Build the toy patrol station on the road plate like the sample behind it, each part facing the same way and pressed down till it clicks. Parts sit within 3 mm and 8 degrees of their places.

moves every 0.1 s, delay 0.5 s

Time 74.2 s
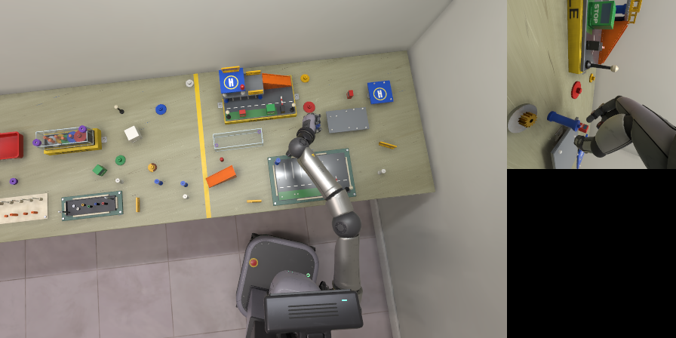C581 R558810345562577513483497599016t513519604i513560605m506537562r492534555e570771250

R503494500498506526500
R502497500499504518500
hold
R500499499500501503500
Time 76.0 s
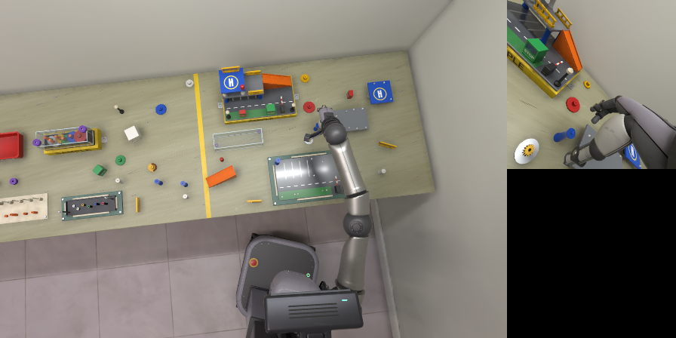C581 R558805345500600500501500600079t513492604i519588605m504579606r492534555e578773250

R499506499500513500500t500513500m500488500
R499507500500517500500t500511500i501492499m500488500
R500507500500516500500t500512500i500488500m500488500e493504502
R500505500500514500500t500512500i500487500m500489500e493504501
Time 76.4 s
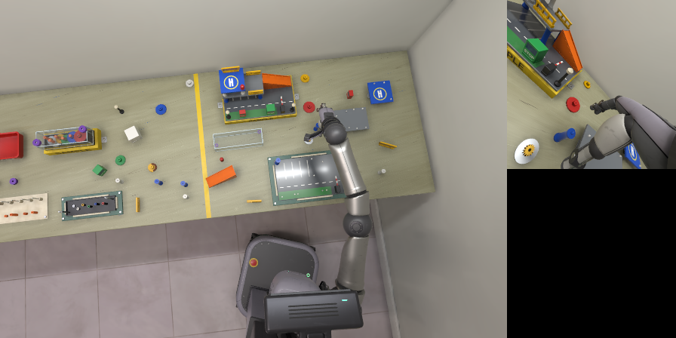C581 R558805345500600500501500600080t513490604i520586605m506588605r492534555e578773250

R500503499t500504500i500499500m500499500e497503501
Ri500498500m500497500e498501500
Rt500499500m500499500
Rt500504500i500496500m500496500r500500499
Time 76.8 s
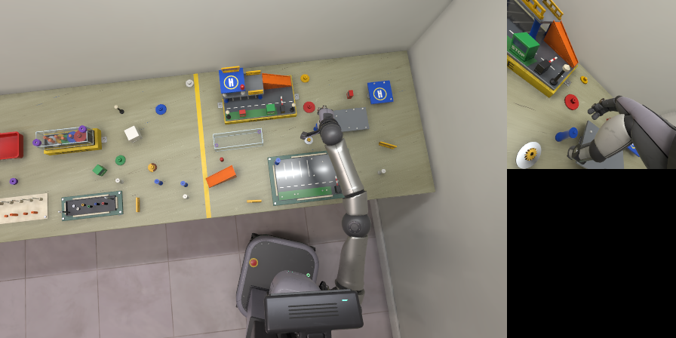C581 R558807345500600500515500599055t513505605i520574605m505572605r492534555e577773251

Rt500503500m500498500r500500501
R499500499t500503500r500500501
R499504498501501500500t500502500
R499509498
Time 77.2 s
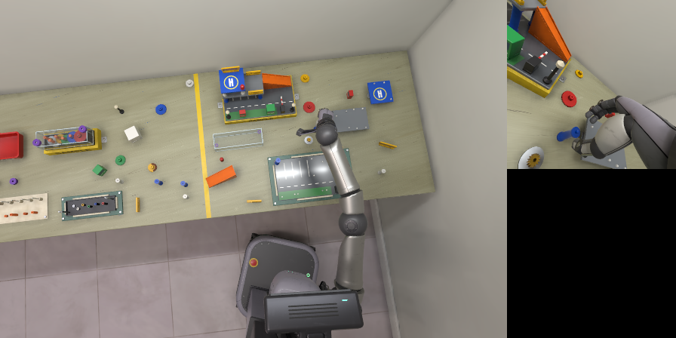C581 R558808345500600500527500596038t513513605i520565605m505564605r492534555e575774251

R499515498r500500499
R499519498t500504500i500496500m500496500
R499518498t500505500i500495500m500495500
R499515499t500505500i500495500m500495500
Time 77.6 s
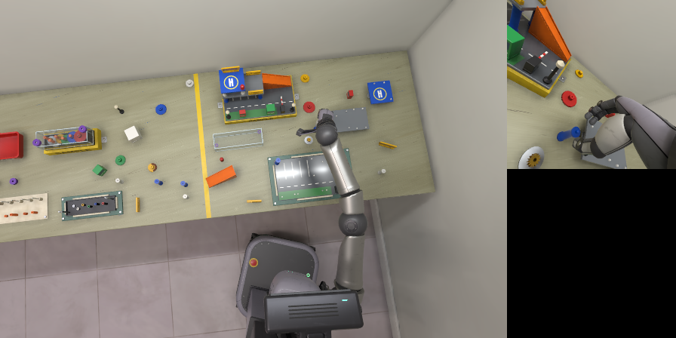C581 R558809345500600500527500596032t513516605i520561605m505561605r492534556e576774251

R499509499t500505500i500495500m500495500
Rt500505500i500495500m500495500
Rt500504500i500495500m500495500
Rt500505500i500495500m500495500
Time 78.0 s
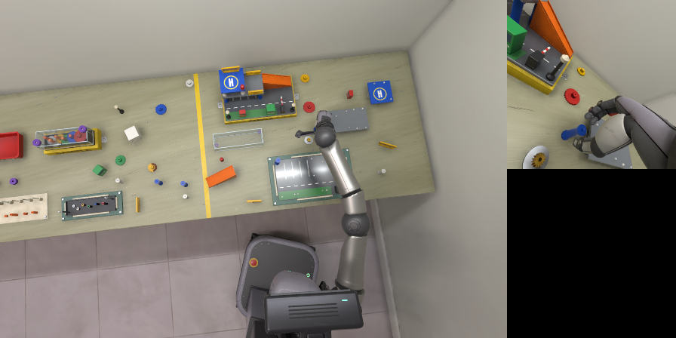C581 R558813345500600501528499596030t513518605i520561605m505561605r492534555e578774251

Rt499505500i500495500m500495500
Rt499505500i500495500m500495500
Rt499500500i500494500m500499500
Rt500502499i500496500m500498499
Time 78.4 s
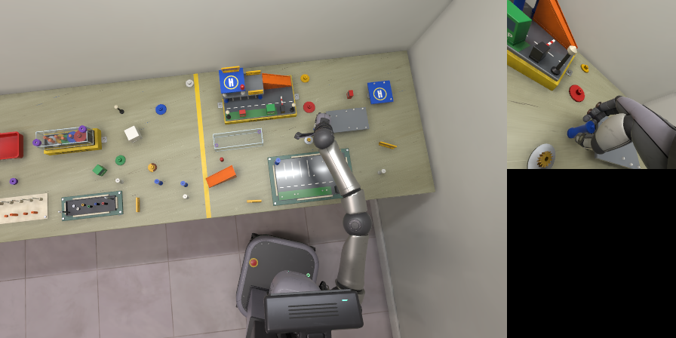C581 R558818345500600501528499596016t513525605i520553605m505553605r492534555e579775251

R500499499t501508498i499498499m500496498
R500497499t501513496i499498498m499495497r500500498
R500488498m499495498
R498477495500502499500t501511497i499496498r500500497
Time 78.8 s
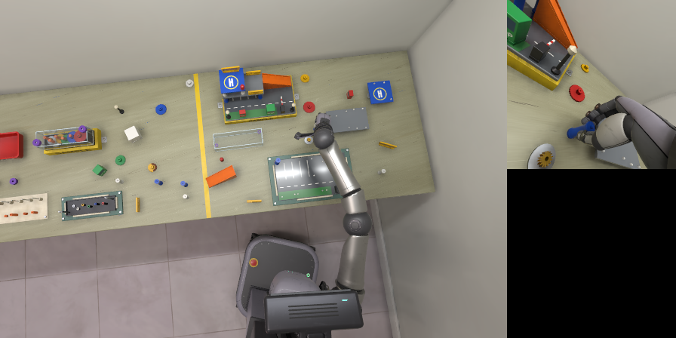C581 R558817345500600501528499596009t513528605i520549606m506550606r492534555e579775251

R496468482500506499500m500494498
R493464468501511499500i499495498r500500498e517468485
R492470454501516498500e522463480
R491478445501520498500t501511496m500493497r500500498e520464478
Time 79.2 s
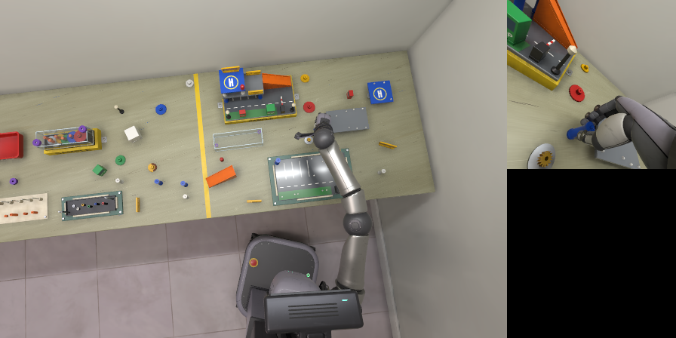C581 R558817345500600500528500596007t513529605i520547606m505549605r492534554e579775251

R490490442501521498500t501512496i499495498r500500498e515468478
R491500444500520498500t501513496i499494499m500492497r500500498e510475481
R493510458500515498500i499494498r500501498e505486489
R495518474500510499500r500501498
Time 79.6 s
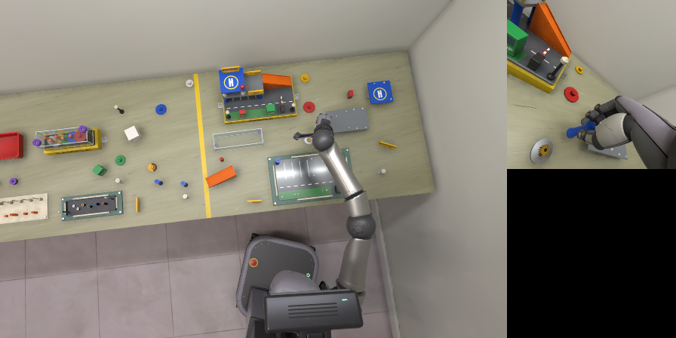C581 R557808340501600501534499594006t513529605i520548605m505549606r492534552e581768248

R498519488
R499515496
R499509499r500501499
R499506499
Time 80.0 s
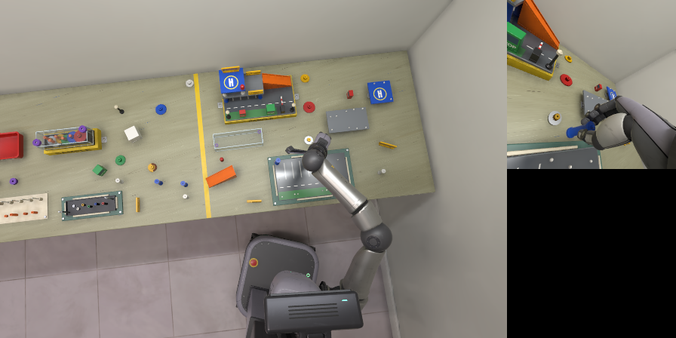C581 R553803318504600502557496582006t513529605i520547606m506549606r492534549e588755239

hold
hold
hold
R498502500498500499500
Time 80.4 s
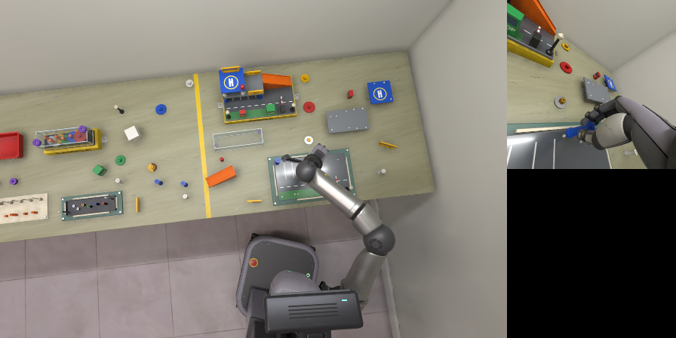C581 R553809314504600502562496578006t513529605i521547605m506549606r492535548e588755240

R498505500496500498500
R498507500
R499507499
R499505499500500499500
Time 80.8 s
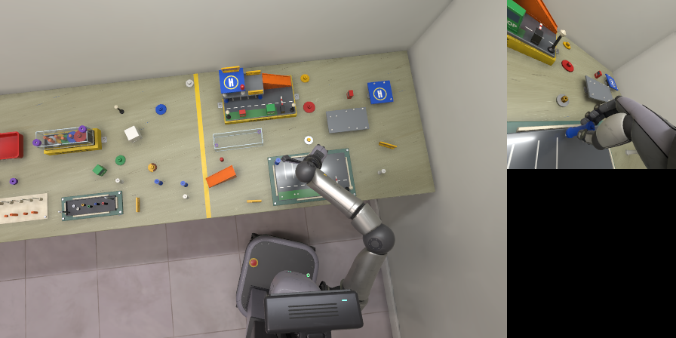C581 R553811314504600502562496578006t513529605i521547605m506549606r492536547e588756240

hold
R499501499
hold
hold
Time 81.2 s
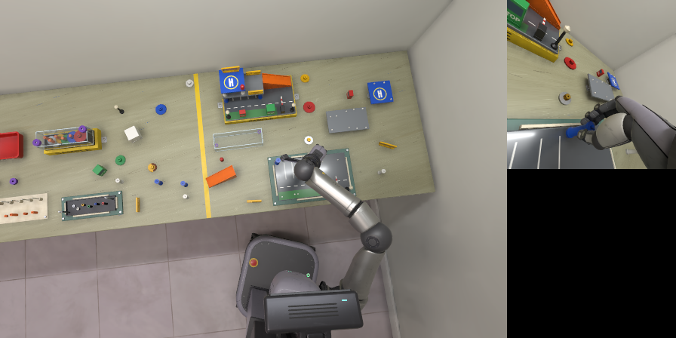C581 R552813314506600498562498578006t513529605i521547605m506549606r492536547e587757241

Rt500507498i499498499m499496498
R499499500t500499500i500499500m500499500
Rt500498500i500501500m500502500
R499497500t500497500i500503500m500503500
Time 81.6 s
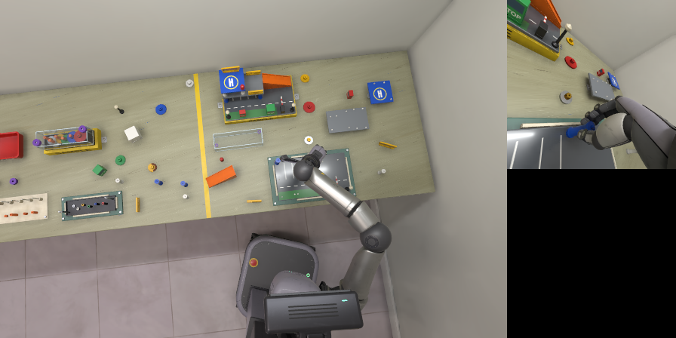C581 R552813314506600499562497578006t513529605i521547605m506549606r492536547e587757241

R500491499501500503500t500497500i500504500m500504500
R501484499501500506500t500493500i500508500m500508500r500499502
R502482498501500506500i500509500m500508499r500499504
R501486498t500506499i499497500m500494499r500498508
Ri499496500m500494499
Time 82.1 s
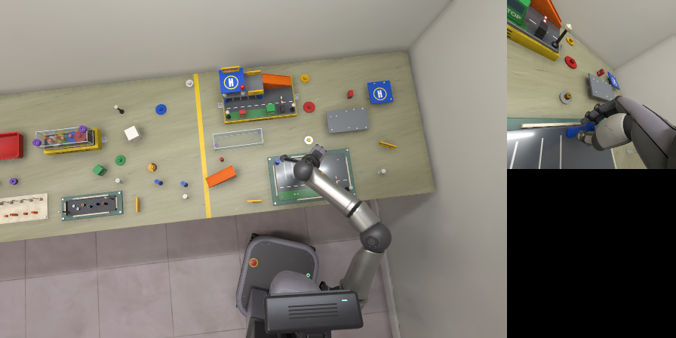C581 R552813314506600498562497578009t513527605i521548605m506550606r492536547e586757241

R499498500t501513497i499493499m499492498r500500503
Rt500505500i500495500m500495500r500500502
R499501500t500501500i500499500m500498500r500500501
R499502499t499498501i500499500m500499501
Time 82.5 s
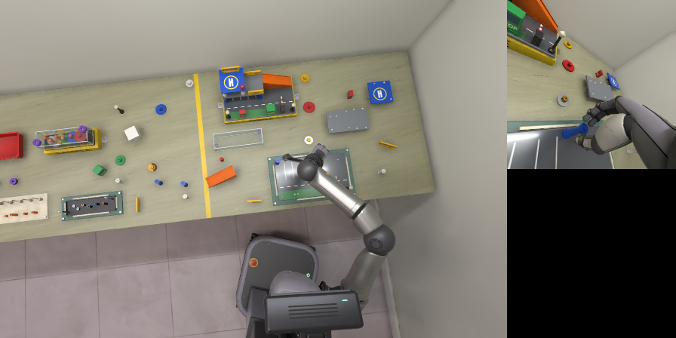C581 R553809313501600499562500578023t513521605i521556605m506558606r492535550e589755240

R499502499t500501500i500498500m500499500
R499505499t500506498i499496499m500497499r500500498e503504502
R500508500t500501500i500499500m500499500r500501500
R499511500r500500501
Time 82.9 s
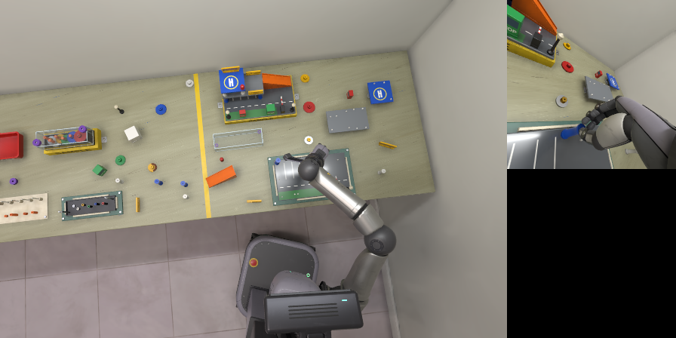C581 R553808314500600499562500578004t513532604i520548605m506548605r492534555e589755239

R499513500m500502501r500500501
R499514500t500503499i500499500m500500501r500500499
R500515500t501508497i499497499m500498500r500500497
R500515500t501509497i499495499
